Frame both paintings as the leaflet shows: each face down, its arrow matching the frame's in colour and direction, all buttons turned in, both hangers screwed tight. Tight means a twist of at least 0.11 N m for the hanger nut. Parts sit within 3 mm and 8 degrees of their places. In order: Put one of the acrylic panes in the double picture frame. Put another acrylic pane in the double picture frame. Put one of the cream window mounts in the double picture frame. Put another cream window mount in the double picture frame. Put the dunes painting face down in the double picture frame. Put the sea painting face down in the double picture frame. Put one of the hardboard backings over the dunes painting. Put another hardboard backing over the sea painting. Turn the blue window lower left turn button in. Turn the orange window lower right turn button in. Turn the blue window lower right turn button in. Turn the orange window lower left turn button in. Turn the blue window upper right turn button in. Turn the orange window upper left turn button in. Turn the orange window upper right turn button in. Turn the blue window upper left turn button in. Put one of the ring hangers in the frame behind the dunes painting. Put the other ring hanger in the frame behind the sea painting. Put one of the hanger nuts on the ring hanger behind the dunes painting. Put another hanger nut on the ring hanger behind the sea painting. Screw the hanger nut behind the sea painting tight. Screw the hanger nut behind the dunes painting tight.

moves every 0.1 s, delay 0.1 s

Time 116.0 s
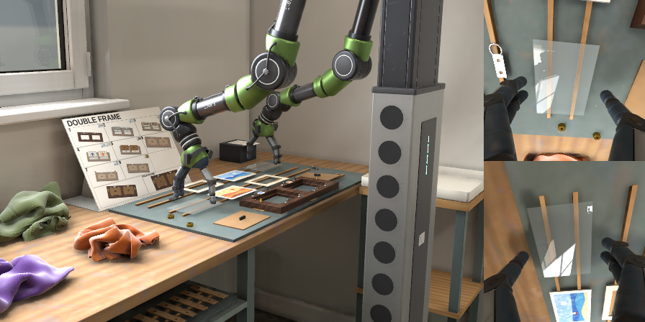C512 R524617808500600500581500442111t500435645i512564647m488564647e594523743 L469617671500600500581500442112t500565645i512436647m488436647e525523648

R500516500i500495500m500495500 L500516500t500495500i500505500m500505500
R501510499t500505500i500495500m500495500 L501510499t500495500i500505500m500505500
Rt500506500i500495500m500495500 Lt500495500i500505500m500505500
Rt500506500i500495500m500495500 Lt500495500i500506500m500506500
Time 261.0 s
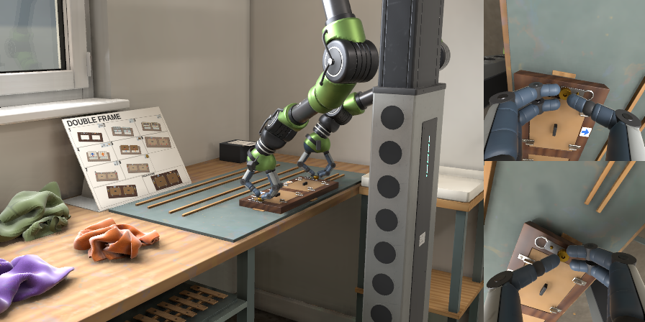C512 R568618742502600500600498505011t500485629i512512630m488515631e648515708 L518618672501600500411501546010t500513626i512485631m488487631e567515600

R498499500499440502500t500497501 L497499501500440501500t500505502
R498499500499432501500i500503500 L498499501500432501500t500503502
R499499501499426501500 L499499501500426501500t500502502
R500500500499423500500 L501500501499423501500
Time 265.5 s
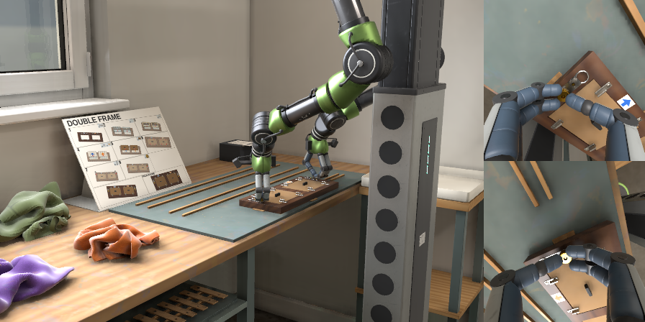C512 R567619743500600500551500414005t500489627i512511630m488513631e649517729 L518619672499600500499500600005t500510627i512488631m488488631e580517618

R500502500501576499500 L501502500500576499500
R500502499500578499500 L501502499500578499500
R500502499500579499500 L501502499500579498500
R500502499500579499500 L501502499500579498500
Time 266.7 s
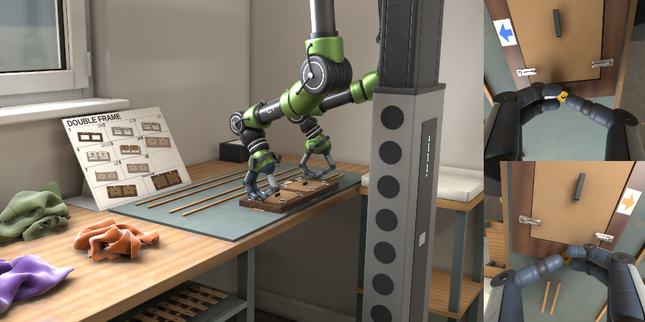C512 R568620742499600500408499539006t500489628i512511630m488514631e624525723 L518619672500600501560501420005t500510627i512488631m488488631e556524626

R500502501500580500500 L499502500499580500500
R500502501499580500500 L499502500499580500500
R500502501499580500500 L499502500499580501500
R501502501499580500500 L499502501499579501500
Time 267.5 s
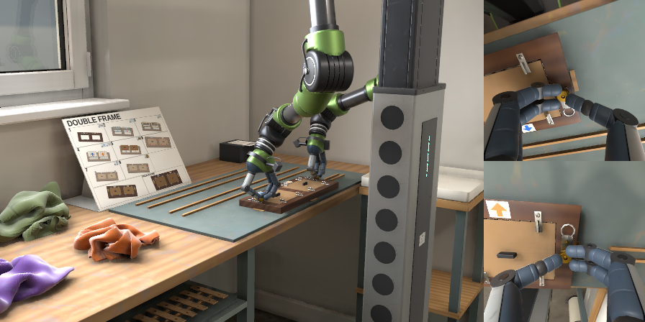C512 R567619742501600501553499585006t500489628i512510630m488513631e633521709 L517619672501600500412500453005t500510627i512488631m488487631e555521609

R501502500500568501500 L501502501500567500500
R502503500500561501500 L501502500500560500500
R502502500500551501500 L501502500500551500500
R502502500500542501500 L501502500501543501500
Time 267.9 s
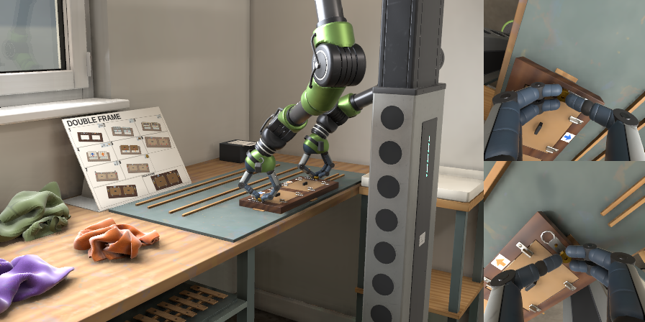C512 R567619742502600500597498524006t500489628i512510630m488513631e643517706 L517619672501600499404501528005t500510627i512488631m488488631e561517601

R501502499500531502500 L501502500501531501500
R500502499 L500502500501519502500
L500502500501509501500
hold
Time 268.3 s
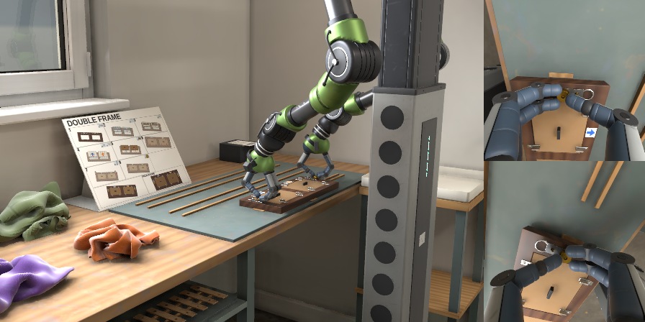C512 R567619743500600500599500485006t500488629i512510630m488513631e649515711 L517619672500600499422501562005t500510627i512488631m488487631e569515602

hold
hold
hold
Lt500489494
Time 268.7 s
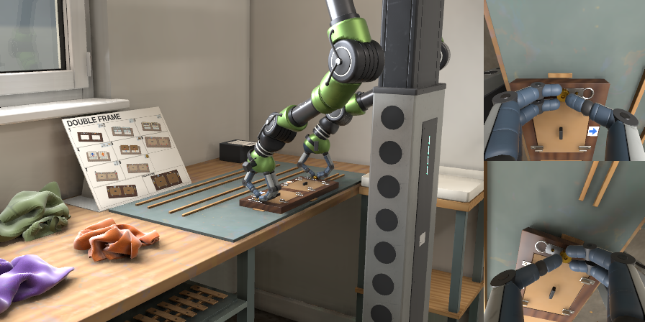C512 R567619743500600500598500483006t500489629i512511630m488514631e650515711 L517619672500600500424500565005t500510627i512488631m488487631e570515602

R500501499i500499499m500497498 L500501500t500494497i500507496m500506496
R500499499t500499500i500499500m500499500 L500498500t500499500i500501500m500501500
R501497499500495499500t500498500i500502500m500502500 L501497499500494500500t500502500i500498500m500498500
R501496499500486499500t500497500i500503500m500503500 L501496499500485500500t500503500i500497500m500497500
R501496499500475499500t500496500i500505500m500505500 L500496499500474500500t500504500i500495500m500495500
R500497499500463500500t500495500i500506500 L499497500500463500500t500505501i500495500m500495500
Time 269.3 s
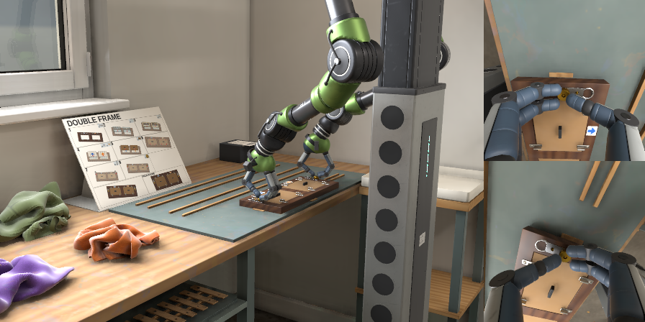C512 R567619742501600500599499487009t500487629i512512630m488515631e650515710 L518619672500600500420500560008t500512627i512487631m488486631e569515601

R498498499500453501500t500495500m500502500 L498498501500454501500t500505502m500497500
R497499500499445502500t500497501 L498499501500445501500t500504502
R497499500499436501500 L498499501500436501500t500503502
R498499500499429501500 L499499501500428501500t500502501
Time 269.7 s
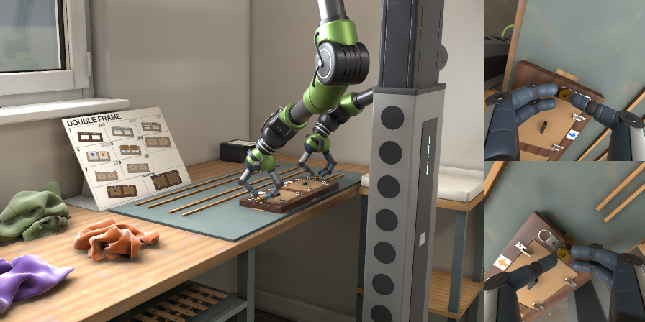C512 R568618742501600501595498532019t500482629i512517630m488518631e643517705 L518618672501600500402501519018t500517628i512482631m488482631e560517600

R500500500499424500500 L500499501499424501500
R501500500499422500500 L501499500499422500500
R501500501499421499500 L501500500499422500500
R502500500499421499500 L501500499499421499500
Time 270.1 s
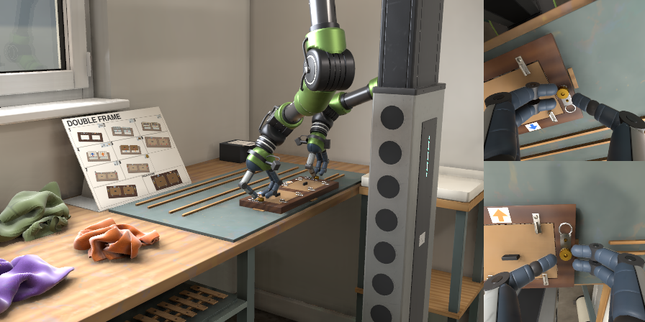C512 R567618742499600501543499590019t500481630i512518630m488518631e633521709 L517618672500600501418500443020t500519629i512482631m488482631e555521609

R502500500499421498500 L502500500499421499500
R502499500499422498500 L502499500499421499500
R501499501500422498500 L502500500499422498500
R501499501500422499500 L501500500500422498500
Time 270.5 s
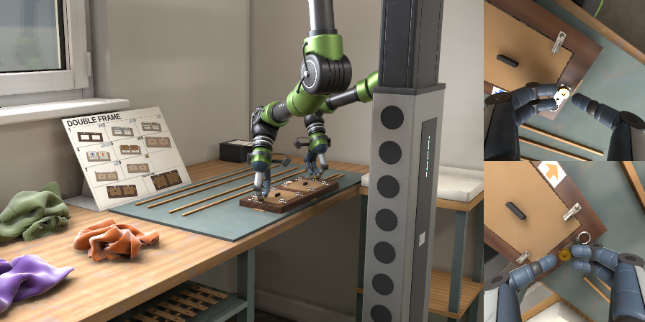C512 R567618742499600500459499591019t500481630i512518630m488518631e627524718 L518618672499600501491501400020t500519629i512482631m488482631e555524620

R501500500500421499500 L501500499500422499500
R501500500500421499500 L501499500500422499500
R501499500501422499500 L501499500500422499500
R501499500501422499500 L501499500500422499500
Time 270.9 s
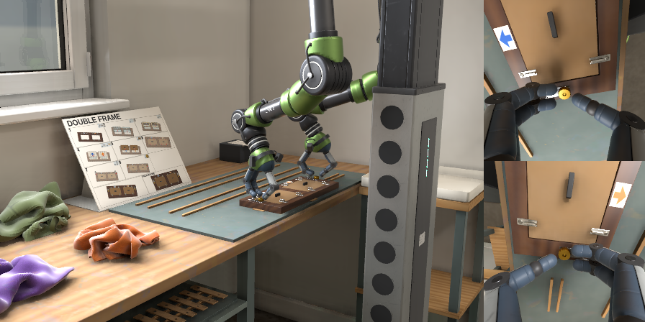C512 R568618742499600500404499527019t500481630i512518630m488518631e625525724 L518618672499600501570501428020t500519629i512482631m488482631e557524626

R501499500501422499500 L501499500500422499500
R501500500501422499500 L501499500500422499500
R500500500500422500500 L501499500500421499500
R501500500500422500500 L501500500500421500500
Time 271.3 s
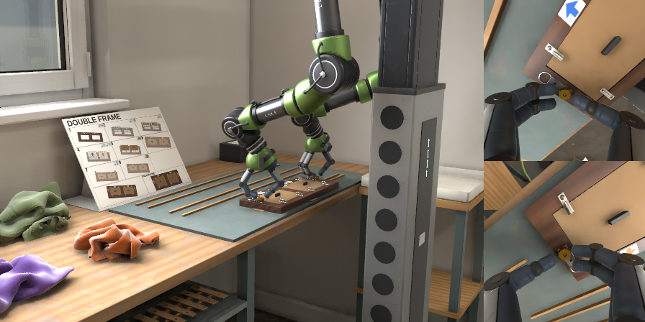C512 R567618742500600500417500445019t500481630i512518630m488518631e630524727 L518618672499600500600501506020t500519629i512482631m488482631e563524626

R500499500500421500500 L501500500500421500500
R501499500501421500500 L501499500501422501500
R500499500501421501500 L501499500501422501500
R500499500501426501500 L500499500501426501500
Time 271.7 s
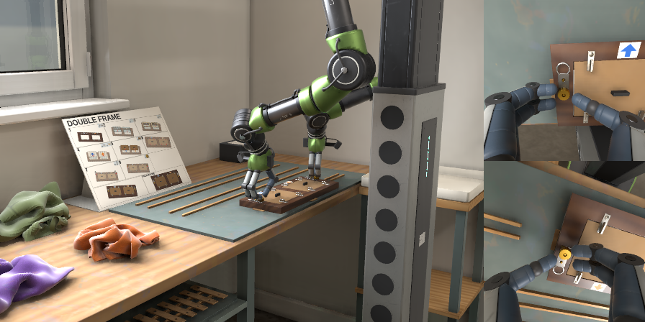C512 R567618742501600499488499401019t500481630i512518630m488518631e640521731 L518618672500600499560501580020t500519629i512482631m488482631e574520624

R500499499500438501500 L500499499501437501500
R500499499500453502500 L500499499501453501500
R500499500500472502500 L499500500501472501500
L499500500
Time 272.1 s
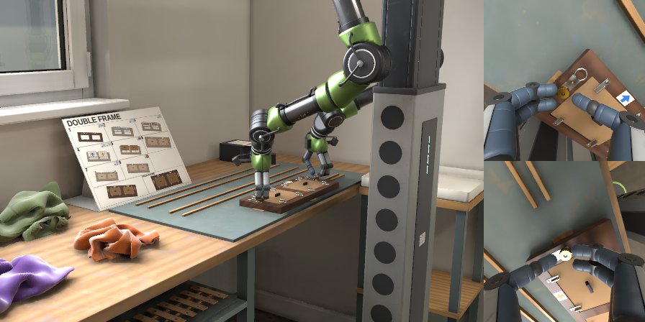C512 R567618742501600500557499418019t500481630i512518630m488518631e650517729 L518618672501600499491501600020t500519629i512482631m488482631e581516617

hold
L500500500
hold
hold
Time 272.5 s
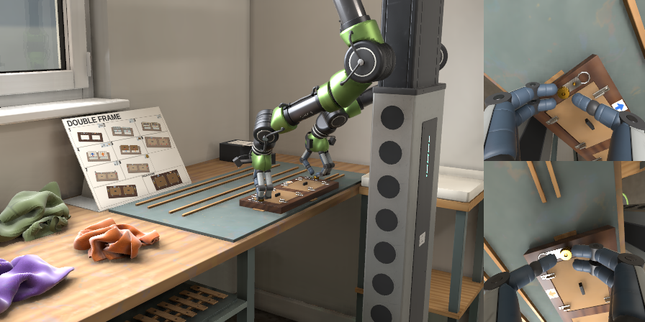C512 R567618743500600500567500426019t500481630i512518630m488518631e652516727 L518618672500600500479500598020t500519629i512482631m488482631e581516615

R500504499t500505500i500495500m500495500 L500503500t500495500i500506499m500506499
R500507499 L500506500
Rt500505500m500495500 L500506500t500495500
R499504500t500505500i500495500m500495500 L500504500t500495500i500505500m500505500
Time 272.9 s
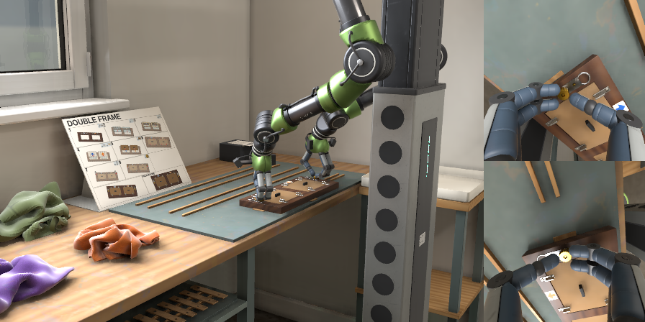C512 R567619742500600500567500425012t500485630i512514630m488514631e651516727 L518619672500600500479500598011t500515629i512487630m488487630e581516615

Rt500501500i500495500m500495500 L500502500500501500500t500495500i500500501m500502500
R500502500500503500500t500499500i500498500m500495500 L500502500500503500500t500498498i500502499m500502499
R500502500500512500500t500505497i500496498m500496498 L500502500500512500500t500493495i500506496m500506496
R500502500500525499500t500512493i500493496m500493495 L500502499500525500500t500489491i500511494m500510494
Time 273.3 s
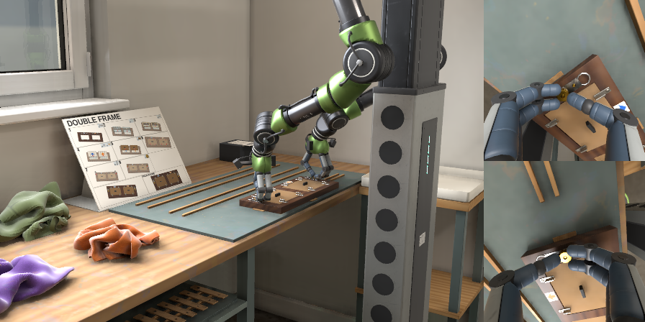C512 R567620742500600500565500424008t500486630i512512631m488512632e651516727 L518619672500600500481500598008t500512629i512487631m488487631e581516615

R499502501500544499500t500516490i500490494m500489493 L500502500499544500500t500488492i500511494m500511494
R500502500500561500500t500513492m500489493 L500502500500561500500t500489493
R500502500500572500500 L500501500500572500500
R500502500500577500500 L500501500500577499500i500512494
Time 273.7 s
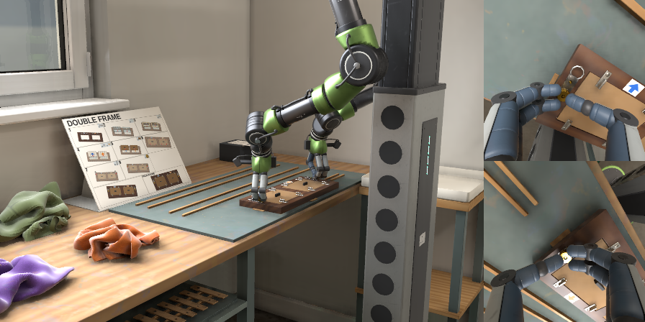C512 R567620742500600499523499403005t500490627i512512631m488512631e646519731 L518620672499600499529501596005t500510627i512487631m488488630e579518620

R500502500500578499500t500512493i500489493 L500501500500578499500
R500502500500579499500 L500501500500579498500
R500502499500579498500 L500501500499579498500
R500502499500579498500 L500501500499579499500
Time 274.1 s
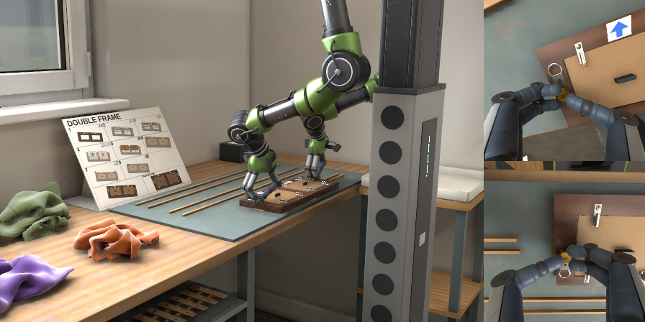C512 R568620742499600500442499419005t500490627i512512631m488512631e635522729 L518620672498600500591501542005t500510627i512487631m488489630e569522625

R500502499500579498500 L500501500499579499500
R499502499500579499500 L500501500499579499500
R499501499500579499500 L500501500499579499500
R499501499499579499500 L500501500499579499500
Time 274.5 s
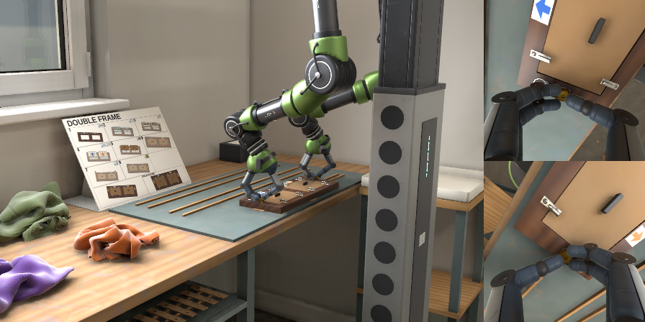C512 R568620742499600500400499491005t500490627i512512631m488512631e626524726 L518620672499600501591502458005t500510627i512487631m488489630e560524626

R499501500499579500500 L500501500499579499500
R499501500499579500500 L500501500498579499500
R499501500499580500500 L500501500498580500500
R499501500499580500500 L500501500499580500500
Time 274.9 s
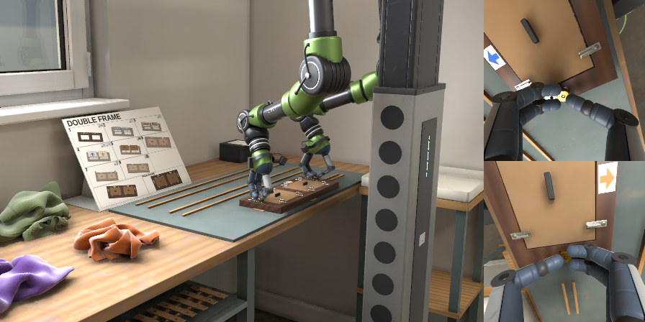C512 R568620742500600501428499570005t500490627i512512631m488512631e624525722 L518620672500600501527501404005t500510627i512487631m488489630e556524625

R499501500499580500500 L500501500499580500500
R499501500500580500500 L500501500499580500500
R499501500500579500500 L500501500499580501500
R499501500500579500500 L500501500499579501500
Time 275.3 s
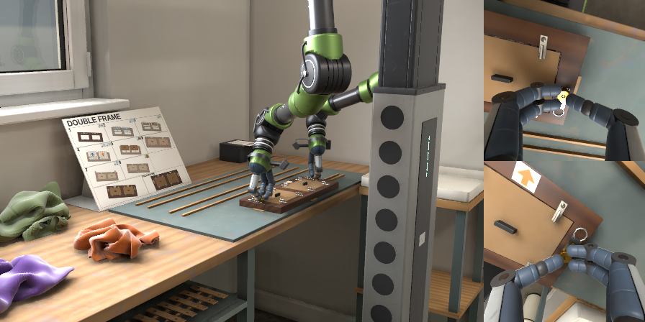C512 R567620742500600501507499600005t500490627i512512631m488512631e628523715 L518620672500600501444501417005t500510627i512487631m488489630e555523617

R500501500499580501500 L500501500500579501500
R500501501499579501500 L500501500500578500500
R500501501500573501500 L500501500500573501500
R501501500500566500500 L500501500500567501500
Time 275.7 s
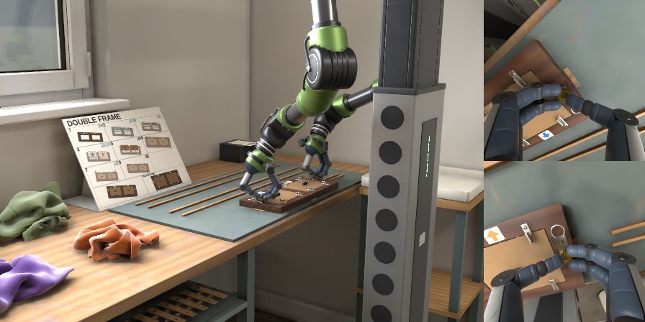C512 R567620742501600500580499560005t500490627i512512631m488513631e636519707 L517620672501600500401501487005t500510627i512487631m488489630e556519606

R501501500500558501500 L501501500500559501500
R501501500500549501500 L501501500500549501500
R501501500500541502500 L500501499501540501500
R500501500501528502500 L500501499501528501500
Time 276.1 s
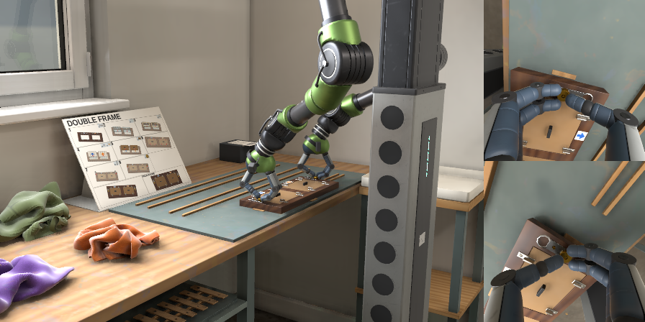C512 R567620742502600500600498502005t500490627i512512631m488512632e646516707 L518620672501600499412501548005t500510627i512487631m488489630e564516601

R500501500501516502500 L499501499501517501500
Rt500511494m500487492
R500501499500503500500
hold
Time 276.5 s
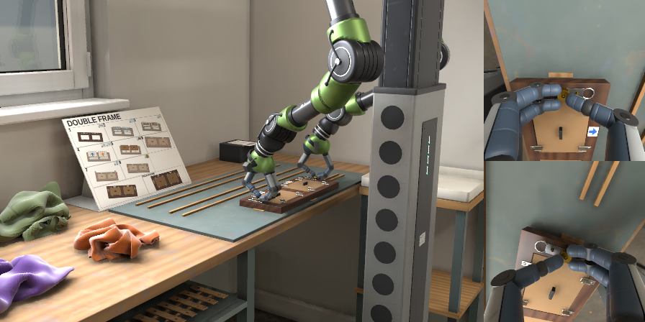C512 R567620742500600500599500483005t500490627i512512631m488512631e650515712 L518620672500600500423500564005t500510627i512487631m488489630e570515602

hold
hold
R500499500t500510495i500489494m500488493 L500499500t500491495i500511493m500509494
R500497500500498500500t500505498i500495497m500495497 L500497499500498500500t500496498i500505497m500504498
R500496500500490500500t500499500i500501500m500501500 L500495499500490500500t500501500i500499500m500499500
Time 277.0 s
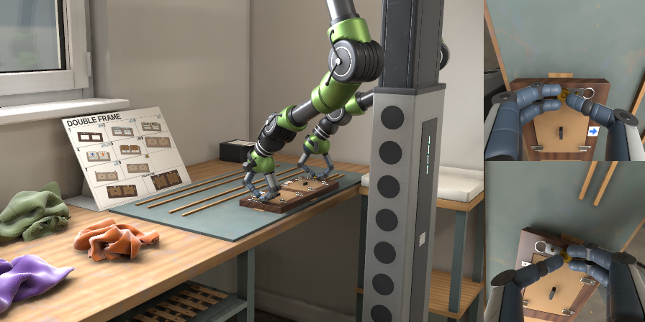C512 R567620742500600500598500482005t500490627i512512631m488512632e650515712 L518620672500600500424500565005t500510627i512487631m488489630e570515602

R500495500500480500500t500498500i500502500m500502500 L500494499500480500500t500502500i500498500m500498500
R500495500500469500500t500497500i500504500m500504500 L500495500500469500500t500503500i500496500m500497500
R499496499500459501500t500496500i500505500m500505500 L499497500500459501500t500505501i500494500m500494500
R498498499499451501500t500495501i500505500m500505500 L498499501500451501500t500506502i500496500
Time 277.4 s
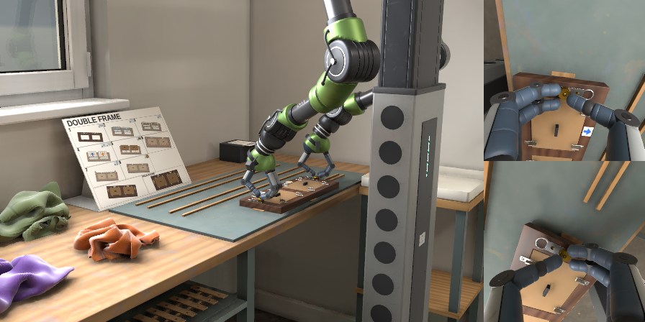C512 R568619742501600500600499499008t500488627i512513631m488514632e648515708 L518618672501600500414501551008t500512627i512486631m488487630e567515600

R497499500499442501500t500495501m500503499 L497499501500442502500
R498500500499433501500t500496502m500501499 L498500501500433501500t500503502
R499499501499427501500 L499499501500427501500t500502501
R500500501499423500500t500498501 L501500500499423500500
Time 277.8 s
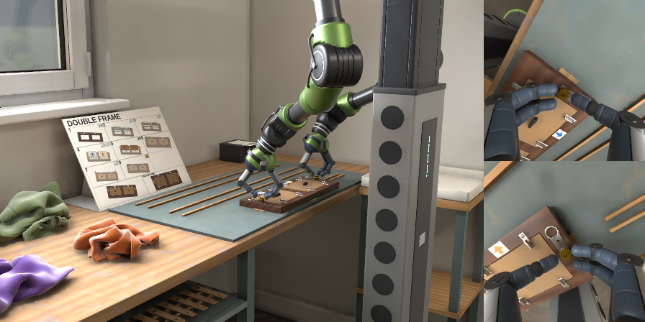C512 R567618742501600501583499555018t500483628i512518631m488518631e639518705 L517618672500600501400500494018t500518629i512482631m488482631e558518602

R501499500499422500500 L501499500499422500500
R501500500499422499500 L502500500498421499500
R502499500499422499500 L502499500499421499500
R502500500500421498500 L502500500499421499500
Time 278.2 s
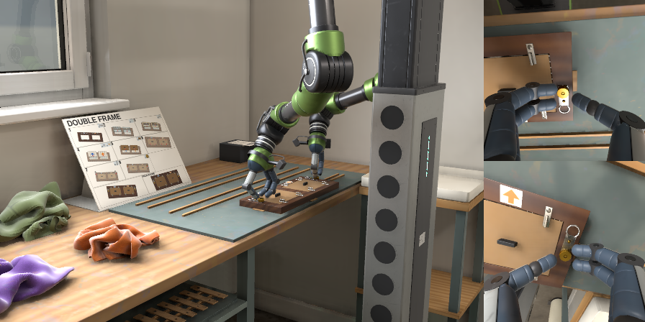C512 R567618742499600501514499599020t500481629i512518631m488518631e631522712 L517618672499600501439501421020t500519629i512482631m488482631e555522613

R501500500500421498500 L501500500499422499500
R501500501500421498500 L501500500499422499500
R501499501500422498500 L501499500500422499500
R501499501500422499500 L501499500500422499500
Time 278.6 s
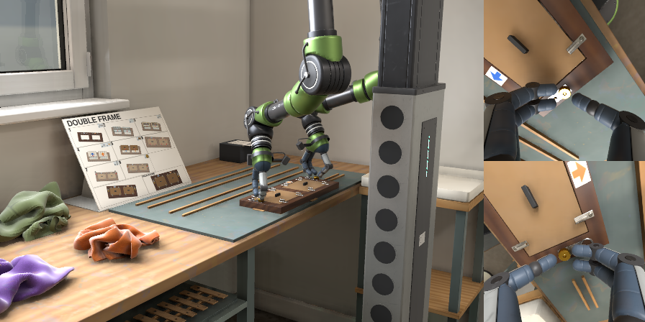C512 R567618742499600500433499574020t500481629i512518631m488518631e626524721 L518618672499600501521501402020t500519629i512482631m488482631e555524623

R501499500500422499500 L501499499500422499500
R501499500500422499500 L501499499500422499500
R501499500500422499500 L502499499500422499500
R501499500500421499500 L502499500500422499500
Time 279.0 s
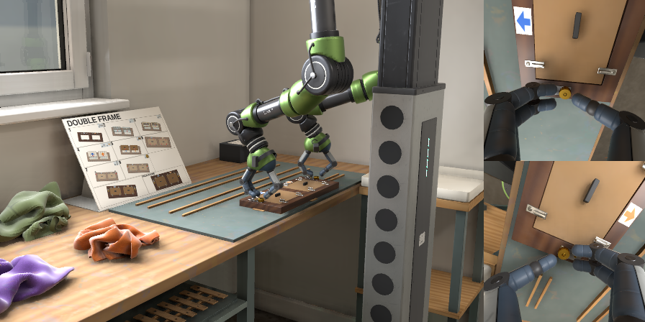C512 R567618742499600500400499498020t500481629i512518631m488518631e626524725 L518618672499600500588501452020t500519629i512482631m488482631e558524626

R501500500501421500500 L501499501500421500500
R500500500501421500500 L501500500501421500500
R501500500501422500500 L501499500501421500500
R500499500500422500500 L501500500501422500500
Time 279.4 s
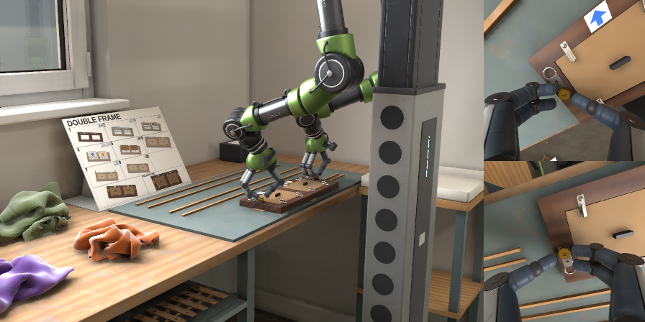C512 R567618742500600499437500422020t500481629i512518631m488518631e633523728 L518618672499600499593501536020t500519629i512482631m488482631e567523625

R500499500500422501500 L500499500501422500500
R500499500500422501500 L500500500501422501500
R500499499500430501500 L500499499501430501500
R500499499501442501500 L500499499501443501500
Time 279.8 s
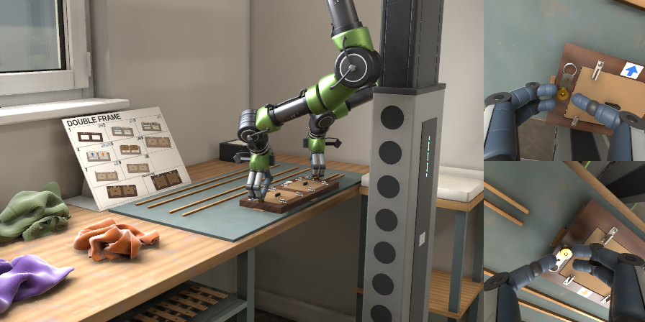C512 R567618743501600499518499402020t500481629i512518631m488518631e644519731 L518618672501600499533501594020t500519629i512482631m488482631e578519622

R500499499501461502500 L499499500501461501500
hold
L499500500
L500500500
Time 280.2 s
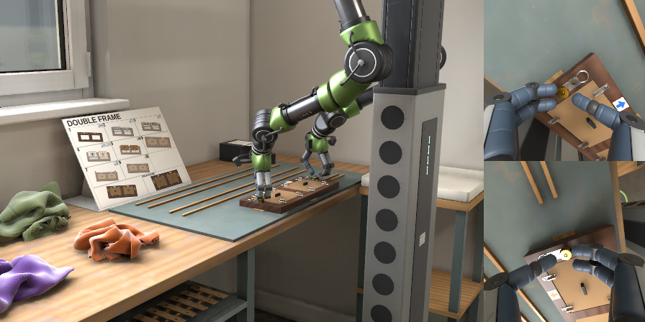C512 R567618742501600500565500424020t500481629i512518631m488518631e651516728 L518618672501600500482500598020t500519629i512482631m488482631e581516615

hold
hold
R500503500t500502500i500498499m500498500 L500503499t500498500i500502500m500502500
R501506500t500505500i500494499m500495500 L500506499t500495500i500505500m500505500
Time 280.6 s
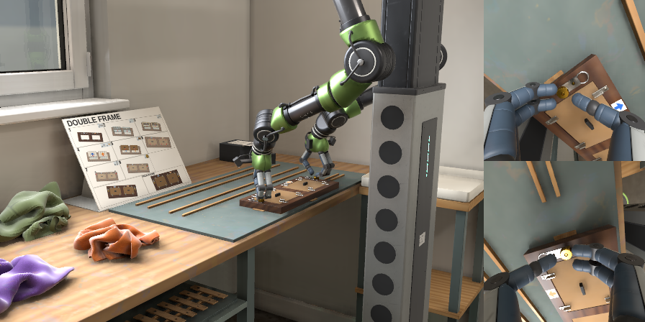C512 R567618742500600500566500425020t500481629i512518631m488518631e651516728 L518618672500600500480500598020t500519629i512482631m488482631e581516615

R500506500m500495500 L500507499i500505500
Rt500505500i500495500m500495500 Lt500495500i500506500m500505500
R500502500t500505500i500495500m500495500 Lt500495500i500506500m500505500
R500501500499502500500t500505500i500500501m500495500 L500501500500502500500t500499500i500506500m500505500
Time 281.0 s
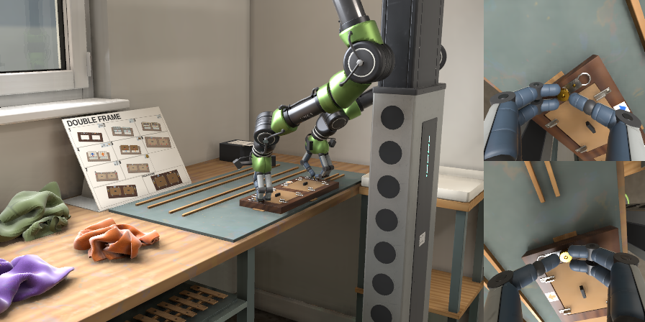C512 R567620742500600500566500425010t500486629i512513630m488513631e651517728 L518620672500600500480500598010t500514629i512487631m488487631e581516615

R500501500499512500500t500502498i500498498m500497498 L500501500500512500500t500501500i500500499m500505500
R500502500500525500500t500507494i500494496m500493495 L501502500499525500500t500497498i500503498m500502498
R501503500500544499500t500512491i500489494m500490493 L500503500499544500500t500490494i500507495m500506496
R500502501500560499500t500513491i500489494m500489493 L500502501500561500500t500485491i500511494m500509494
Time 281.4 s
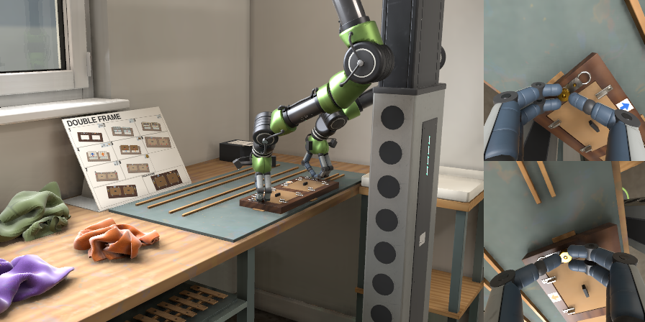C512 R567620742500600500558500419007t500488629i512512630m488512631e650517729 L518620672500600500490500599008t500514630i512488631m488489631e581517617

R500502501500571499500t500511494 L501502500500572499500t500485491i500513493m500511494
R501501500500577499500 L501502500500577499500t500489494i500512493
R501501500501578499500 L501501500500578499500i500513492m500511493
R500501500501579499500 L500501499500579498500t500489494m500512493
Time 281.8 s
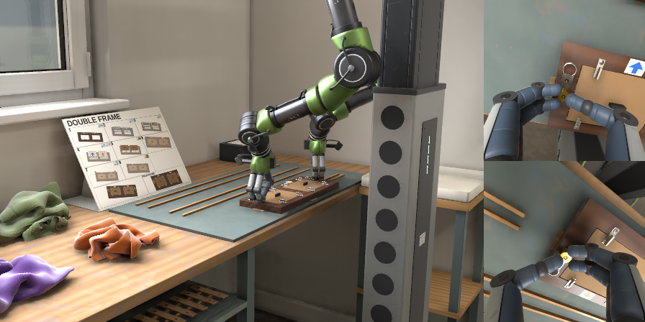C512 R568620742499600499492499400005t500490626i512512630m488512631e640521731 L518620672498600499557501582005t500510627i512488631m488488631e574520623

R500501500500579499500 L500501499499579498500
R500501500500579499500 L500501499499579499500
R500501500500579499500 L500501499499579499500
R500501499499579499500 L500501499499579499500
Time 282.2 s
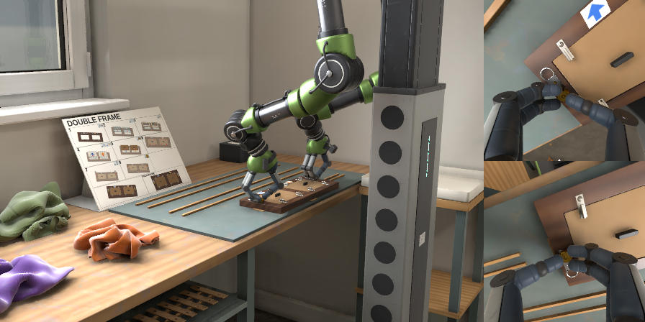C512 R568620742499600500419499442005t500490626i512512630m488512631e630524727 L518620672498600500599502510005t500510627i512488631m488489631e564523626

R500501499499579499500 L500501499499579499500
R499500500499579499500 L500501499498579499500
R499500500499579499500 L500501499498579499500
R499500500499579499500 L500501500498579500500
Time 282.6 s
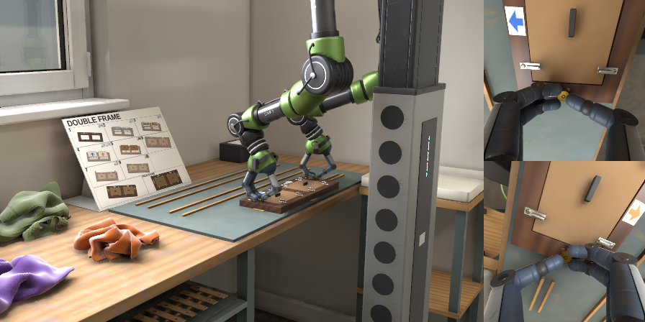C512 R568620742499600500403499524005t500490626i512512630m488512631e625525724 L518620672499600501573501431005t500510627i512488631m488489631e557524626

R499501500500579500500 L500501500499579500500
R499501500500579500500 L500501500499580500500t500489495i500514492m500512492
R499501500500580500500 L499502500499580500500
R499501500499580500500 L499502500499580500500
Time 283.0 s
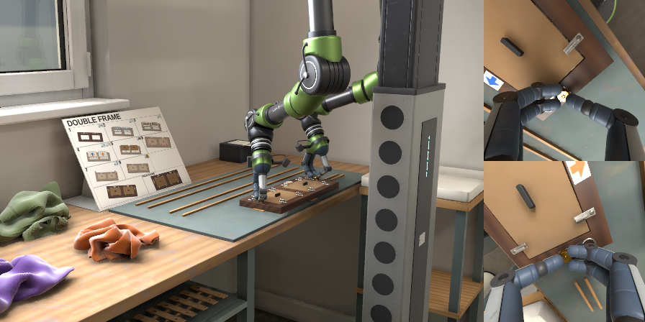C512 R568620742500600501454499589005t500490627i512512630m488512631e626524719 L518620672500600501495501400005t500510627i512488631m488489631e555524622

R499501500499580501500 L499502500499580500500
R499501500500580501500 L500502500499580500500
R500501501500580500500 L500502500500580501500
R500502500500579500500 L500502500500579501500
